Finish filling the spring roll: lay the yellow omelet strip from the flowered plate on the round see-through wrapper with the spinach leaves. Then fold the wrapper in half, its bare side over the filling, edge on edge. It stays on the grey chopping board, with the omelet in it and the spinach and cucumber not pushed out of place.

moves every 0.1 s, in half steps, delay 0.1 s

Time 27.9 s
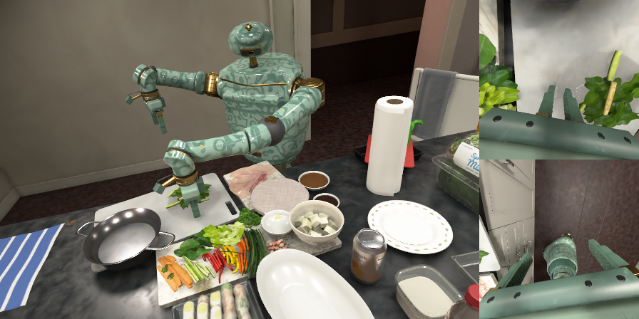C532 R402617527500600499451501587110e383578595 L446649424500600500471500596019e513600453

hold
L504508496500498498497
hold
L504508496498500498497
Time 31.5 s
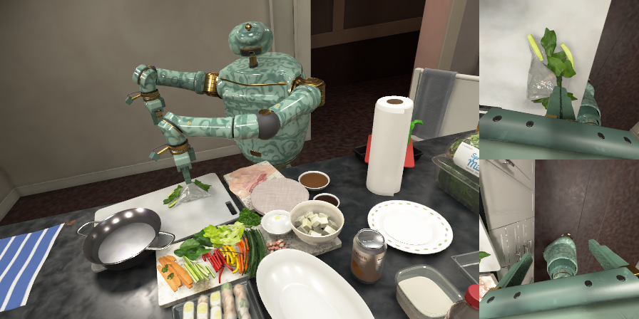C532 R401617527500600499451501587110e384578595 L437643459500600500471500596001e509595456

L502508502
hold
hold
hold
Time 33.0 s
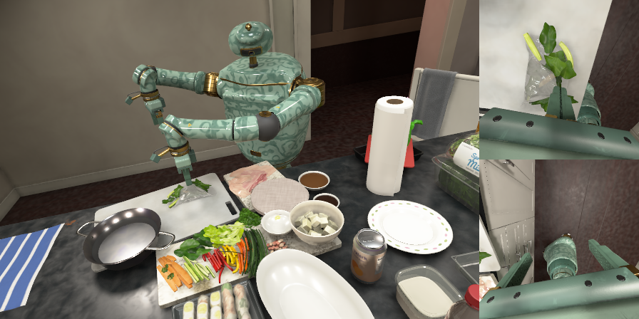C532 R401617527500600499451501587110e384578595 L437644459500600500471500596001e510596455

hold
hold
hold
hold
hold
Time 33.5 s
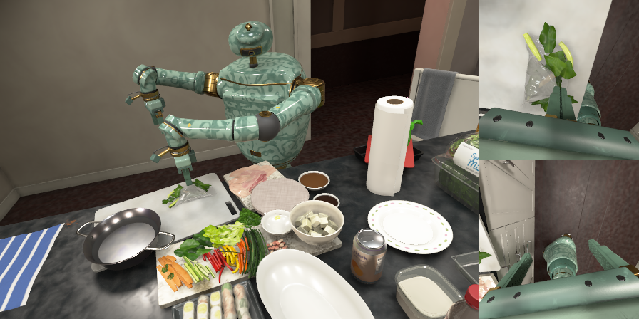C532 R402617527500600499451501587110e384578595 L437644459500600500471500596001e510596455

hold
hold
hold
hold
hold
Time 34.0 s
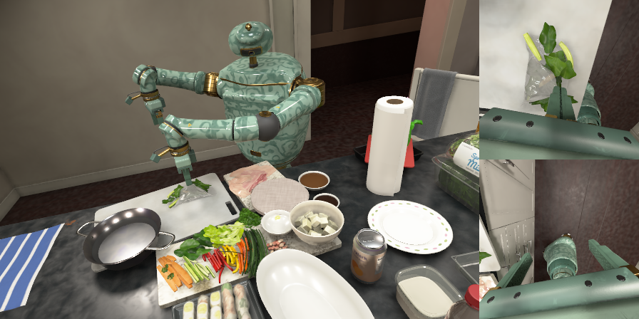C532 R402617527500600499451501587110e384578595 L437644459500600500471500596001e510596455

hold
hold
hold
hold
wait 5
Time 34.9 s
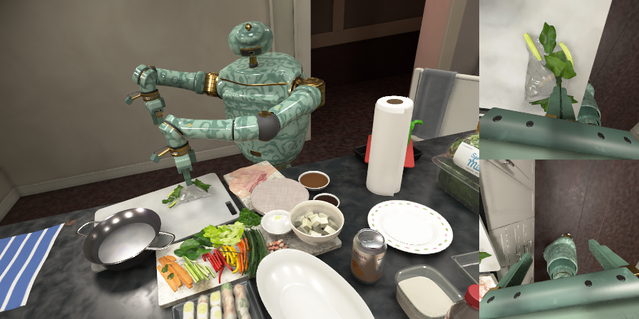C532 R401617527500600499451501587110e384578595 L437644459500600500471500596001e510596455

hold
hold
hold
hold
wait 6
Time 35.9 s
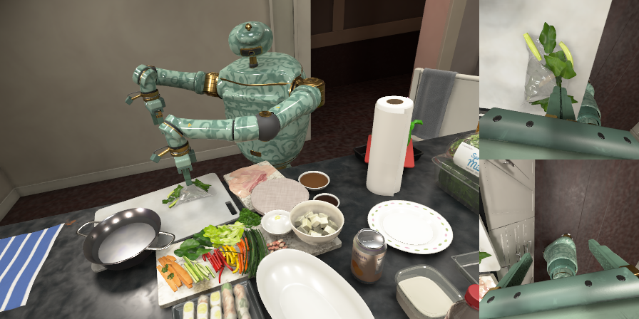C532 R401617527500600499451501587110e384578595 L437644459500600500471500596001e510596455

hold
hold
hold
hold
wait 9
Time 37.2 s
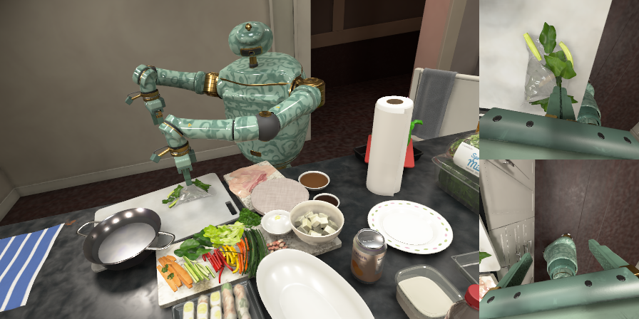C532 R401617527500600499451501587110e384578595 L437644459500600500471500596001e510596455

hold
hold
hold
hold
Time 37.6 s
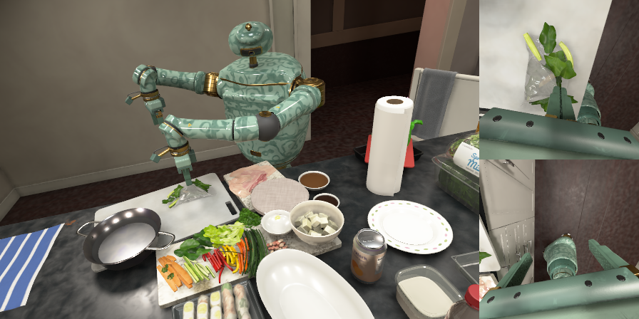C532 R401617527500600499451501587110e384578595 L437644459500600500471500596001e510596455

hold
hold
hold
hold
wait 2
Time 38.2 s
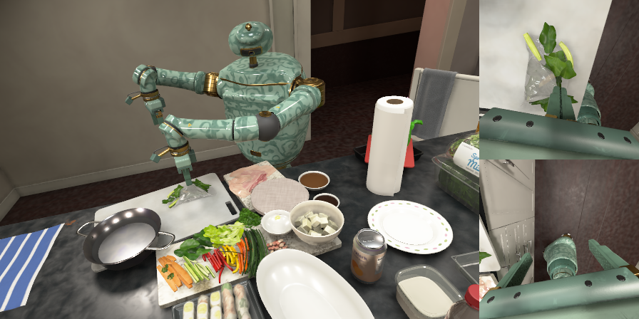C532 R401617527500600499451501587110e384578595 L437644459500600500471500596001e510596455

hold
hold
hold
hold
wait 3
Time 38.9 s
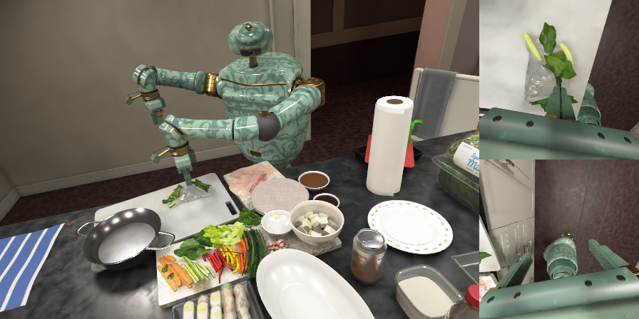C532 R401617527500600499451501587110e384578595 L437644459500600500471500596001e510596455

hold
hold
hold
hold
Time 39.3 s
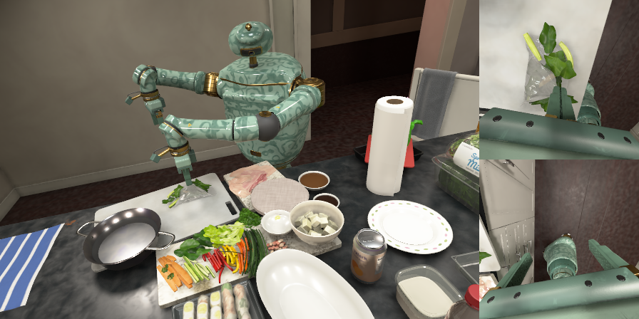C532 R401617527500600499451501587110e384578595 L437644459500600500471500596001e510596455

hold
hold
hold
hold
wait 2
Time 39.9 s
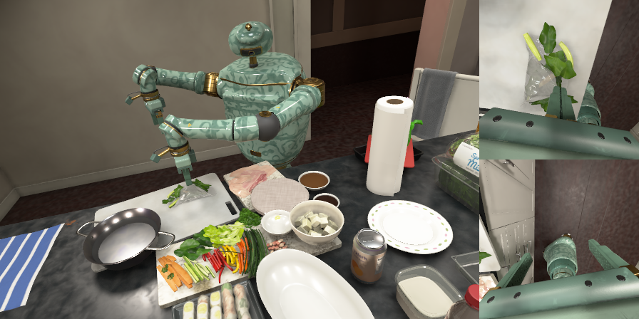C532 R401617527500600499451501587110e384578595 L437644459500600500471500596001e510596455

hold
hold
hold
hold
hold
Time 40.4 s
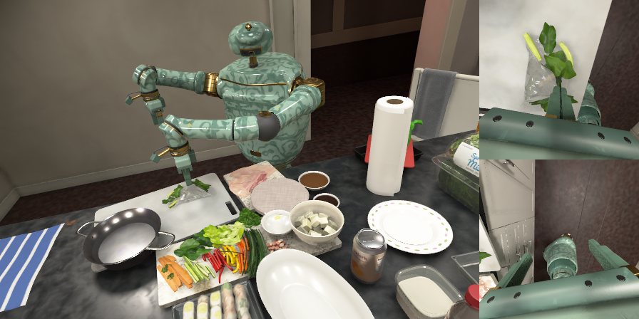C532 R401617527500600499451501587110e384578595 L437644459500600500471500596001e510596455

hold
hold
hold
hold
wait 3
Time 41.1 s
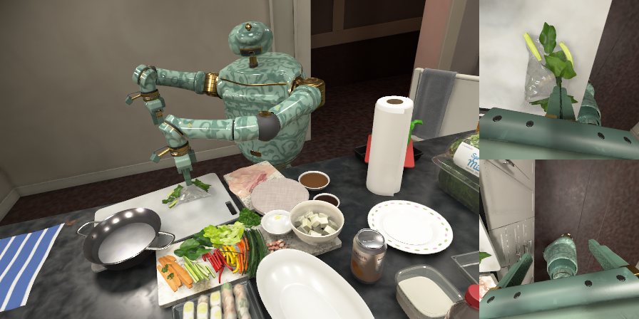C532 R401617527500600499451501587110e384578595 L437644459500600500471500596001e510596455

hold
hold
hold
hold
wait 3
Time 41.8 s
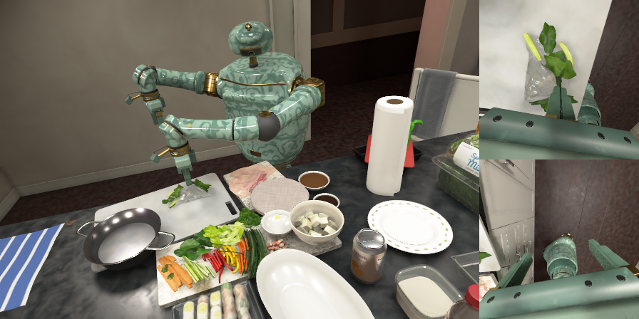C532 R401617527500600499451501587110e384578595 L437644459500600500471500596001e510596455

hold
hold
hold
hold
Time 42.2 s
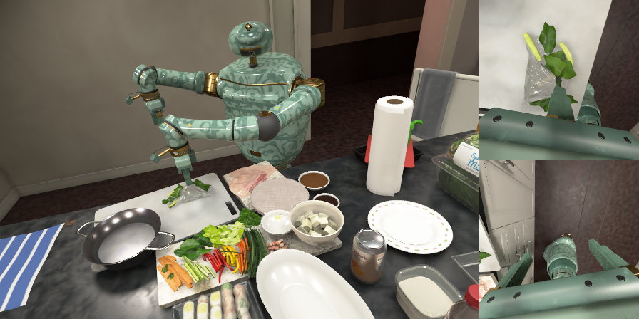C532 R401617527500600499451501587110e384578595 L437644459500600500471500596000e510596455

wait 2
L496498500
L494498500
hold
L500500500
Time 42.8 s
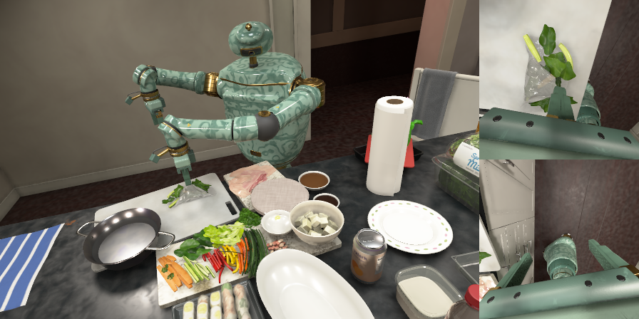C532 R401617527500600499451501587110e384578595 L436644459500600500471500596000e509596456

hold
hold
hold
L500498500500500500520
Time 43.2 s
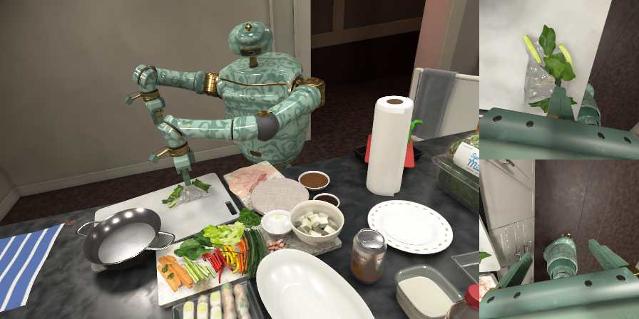C532 R401617527500600499451501587110e384578595 L436644459500600500471500596000e509596456

hold
hold
L502500502
hold
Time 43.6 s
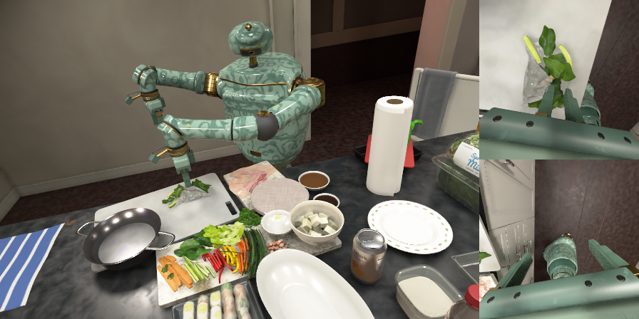C532 R401617527500600499451501587110e384578595 L436644459500600500471500596020e509596456

hold
L500496502
L500486504
L498476506
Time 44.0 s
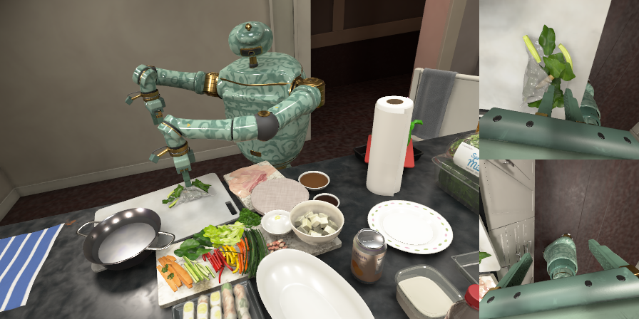C532 R401617527500600499451501587110e384578595 L436643459500600500471500596020e509595456

L499466510
L501456512
L507446512
L509442510
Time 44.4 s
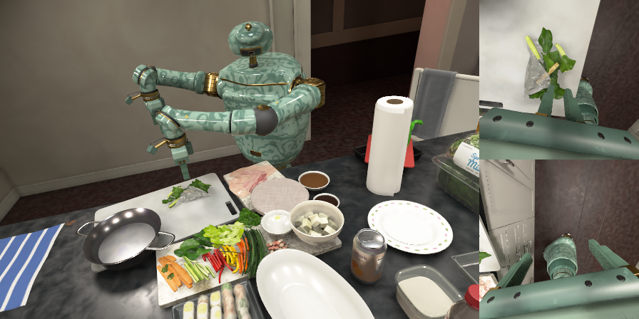C532 R401617527500600499451501587110e384578595 L436636461500600500471500596020e508591457

L511444509
L511448509
L508452508
L506456508
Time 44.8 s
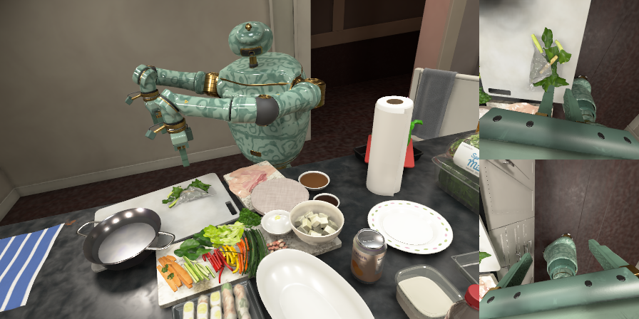C532 R402617527500600499451501587110e384578595 L438623463500600500471500596020e510582457

L506462506
L506472504
L504484502
hold
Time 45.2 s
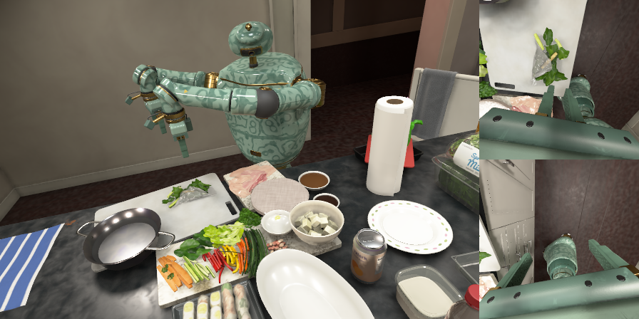C532 R402617527500600499451501587110e384578595 L439617463500600500471500596020e510577458

hold
L502502502498500500503
L500518498490500499500
L499534490482500495500
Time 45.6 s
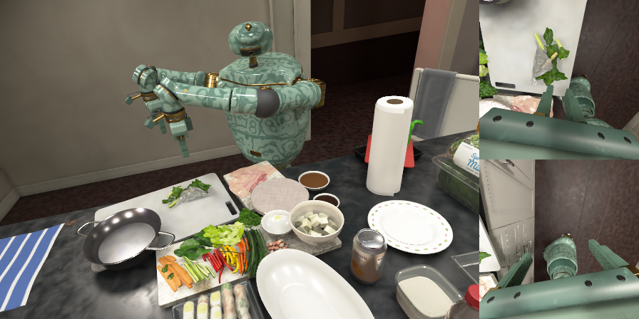C532 R402617527500600499451501587110e384578595 L439618463501600497470503595023e510578458

L497544488475500491500
L497548488471500490500
L497548488471500490500
L497548488474498491500
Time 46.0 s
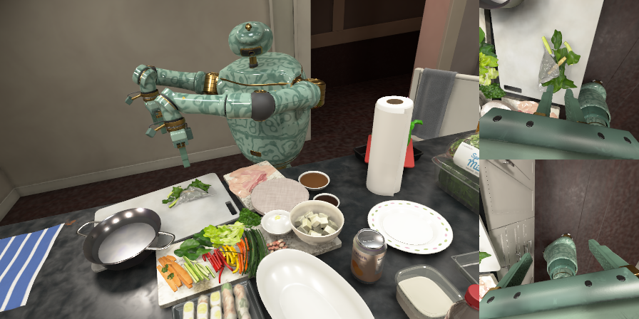C532 R401617527500600499451501587110e384578595 L439629460508597477471524593023e506581460

L499548488478498493500
L501548488482500495500
L503546486
L503544486496500500500
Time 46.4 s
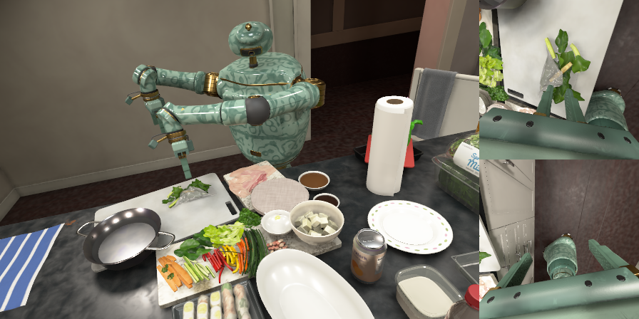C532 R401617527500600499451501587110e384578595 L438640457511593465472537589023e503586462

L505536488
L506524492e506526492
L502510496e502516496
hold
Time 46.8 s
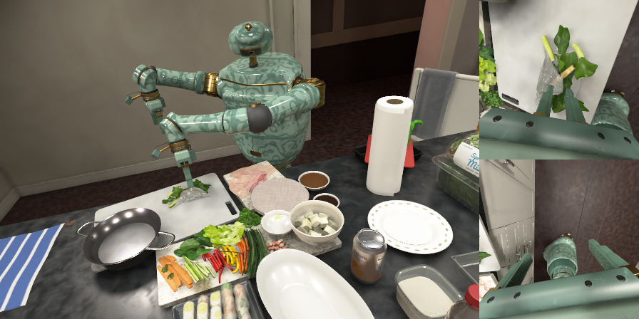C532 R402617527500600499451501587110e384578595 L439645455511593464472537588023e504591460

hold
hold
hold
L502500500500500500497
hold
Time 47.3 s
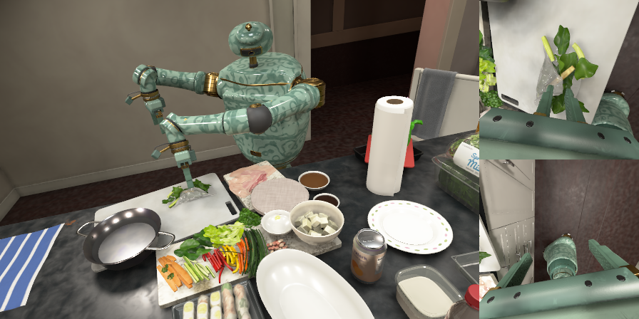C532 R401617527500600499451501587110e384578595 L439645455511593464472537588020e504591460

L502500502500500500497
L500498502
L500498500500500500497
hold
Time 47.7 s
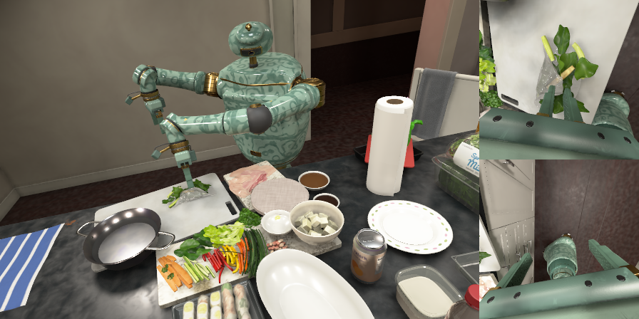C532 R401617527500600499451501587110e384578595 L439645455511593464472537588014e504591460

L502498500500500500497
hold
L500500502500500500497
L500500502
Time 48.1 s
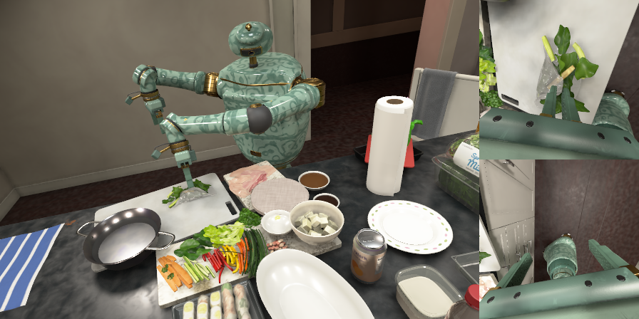C532 R402617527500600499451501587110e384578595 L439646455511593464472537588007e504591460

L500498500500500500497
L502498500
hold
hold
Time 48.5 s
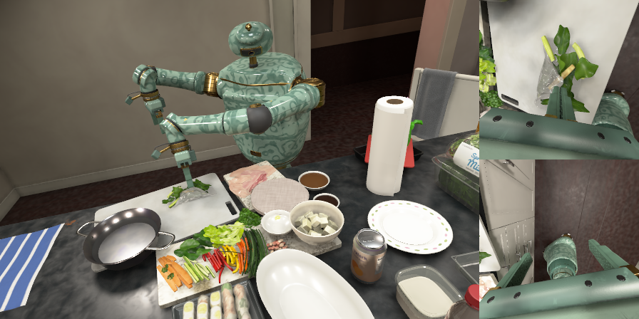C532 R402617527500600499451501587110e384578595 L439646455511593464472537588002e504591460

hold
L498496506
L495494512
L493496514
L493498514
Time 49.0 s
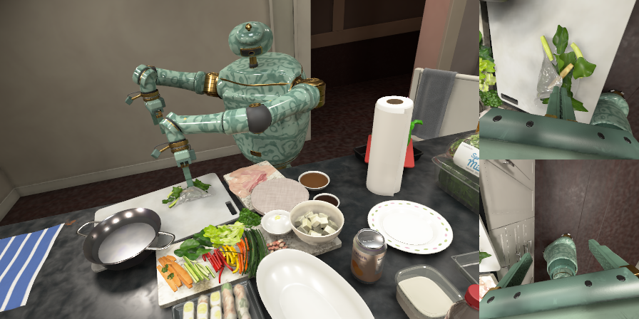C532 R402617527500600499451501587110e384578595 L438645457511593464472537588002e503591461

L493500514
L493502514
L493504512
L495504510
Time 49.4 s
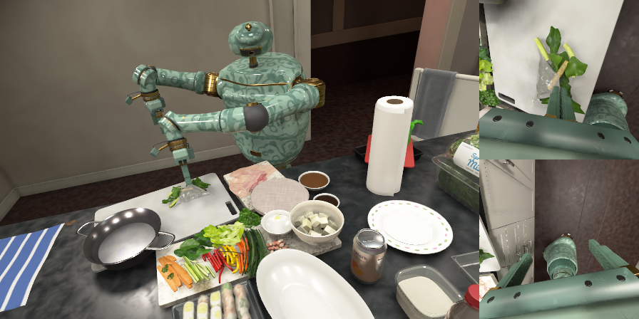C532 R402617527500600499451501587110e384578595 L436645460511593464472537588002e501591464

hold
hold
hold
hold
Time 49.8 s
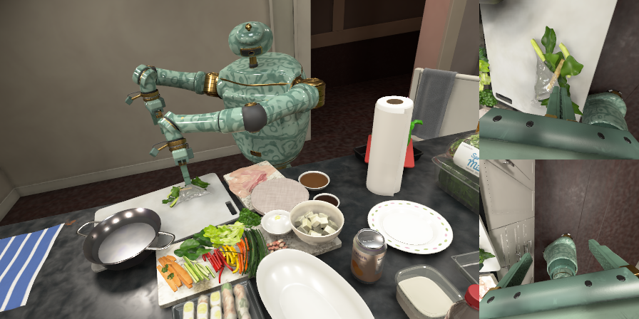C532 R402617527500600499451501587110e384578595 L436646460511593464472537588002e501591464

hold
hold
hold
L500498504500500500512
L498498506
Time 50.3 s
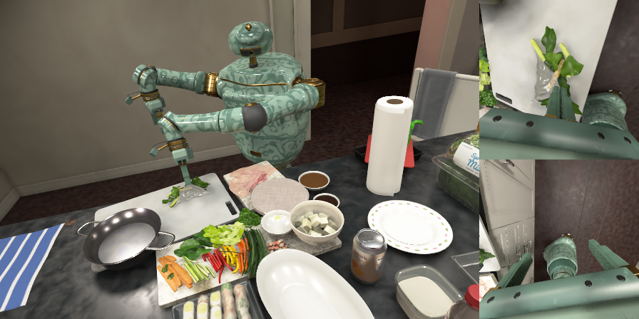C532 R402617527500600499451501587110e384578595 L436646461511593464472537588014e501591464

L498496508
L499492510
L500482508
L500470502
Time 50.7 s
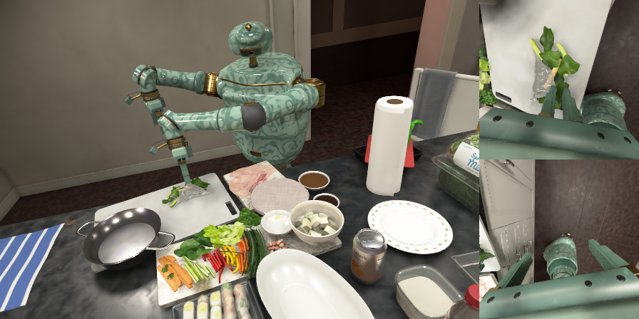C532 R401617527500600499451501587110e384578595 L435644462511593464472537588014e500590465

L498458494502500502500
L495454486504502506500
L488466463509502514500
L481482441515502523500
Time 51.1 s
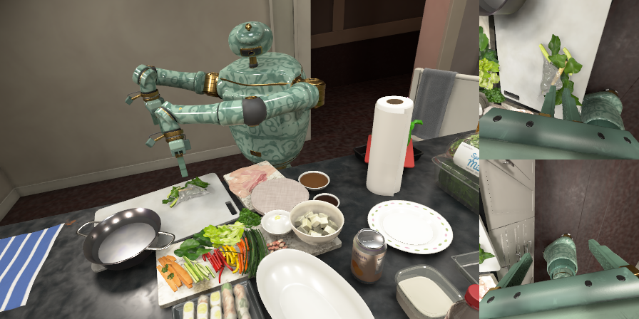C532 R401617527500600499451501587110e384578595 L434635458506594468471533590014e502586463

L478494429517504527500
L478498429515504527500
L479498437515504525500
L481498443513504523500
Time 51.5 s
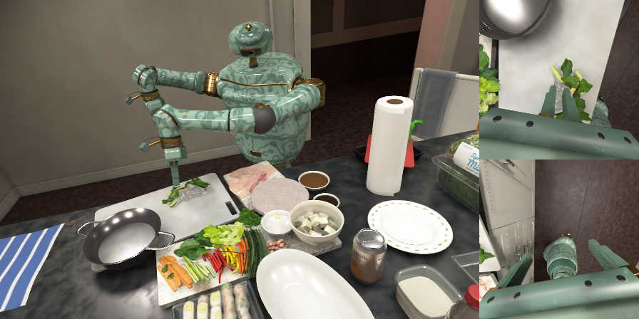C532 R402617527500600499451501587110e384578595 L428634443487597481469515594014e508592457

L483500449511502521500
L486498455511502519500
L488498465509502516500
L491498474507502512500
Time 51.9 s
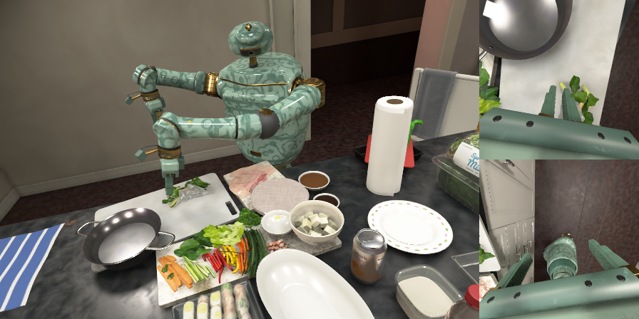C532 R402617527500600499451501587110e384578595 L425634433473596489470502595014e509594456

L495500486
hold
L500498500
hold
hold
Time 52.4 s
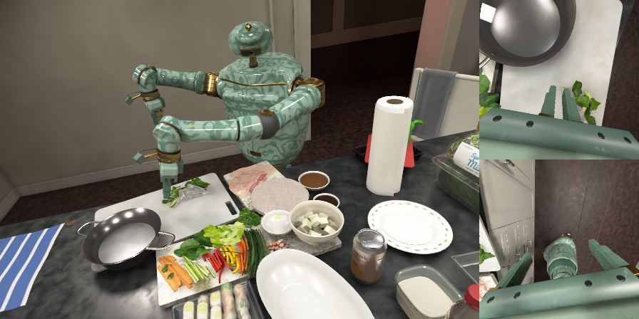C532 R402617527500600499451501587110e384578595 L424634431471595491470500595014e509595456

L506506500502484500500
L512512499502470496500
L514516499502466494500
L512514501504464496500
